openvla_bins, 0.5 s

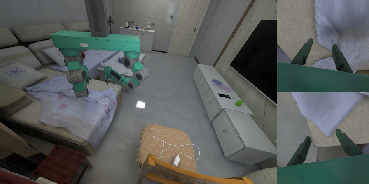R -371 -100 1331, -8 68 73, -99 -11 0, 80. L -696 -98 1301, -24 70 67, -49 51 -71, 60. Base. Camera 1334, 9 -78 -63

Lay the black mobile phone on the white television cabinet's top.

122 142 175 124 118 121 181 101 145 162 127 121 116 148 128 128 128
